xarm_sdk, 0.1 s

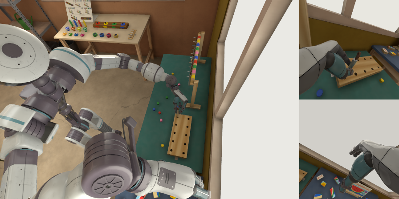R 710 -264 745, 0 0 -100, 100 0 0, 119, tips 21 -14 152, 30 130 154, 6 130 155. L 643 288 130, -10 -76 -65, -99 13 0, 1, tips 21 -42 153, 25 -73 155, 9 -54 83. Base. Camera 717 -313 1253, -24 50 -83, 96 26 -13
right.set_servo_cartesian([710.1, -264.2, 744.9, 179.8, 0.0, 90.1])
right.set_gripper_position(850)
right.move_thumb(21.3, -13.6, 151.9)
right.move_index(30.0, 129.6, 153.6)
right.move_middle(5.7, 130.3, 154.5)
left.set_servo_cartesian([642.9, 288.4, 130.1, 180.0, -49.7, -97.4])
left.set_gripper_position(7)
left.move_thumb(21.4, -41.9, 152.9)
left.move_index(24.8, -72.8, 155.3)
left.move_middle(8.9, -53.9, 83.0)
base.move(0.0, 0.0, 0.0)

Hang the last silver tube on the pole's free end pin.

right.set_servo_cartesian([710.0, -264.0, 744.8, 179.8, 0.0, 90.1])
right.move_thumb(21.2, -13.5, 151.9)
left.set_servo_cartesian([644.2, 296.3, 143.8, 179.7, -49.9, -88.3])
left.set_gripper_position(0)
left.move_thumb(22.6, -51.2, 150.3)
left.move_index(26.1, -62.7, 152.2)
left.move_middle(8.9, -53.8, 80.4)
base.move(0.0, 0.1, 0.0)
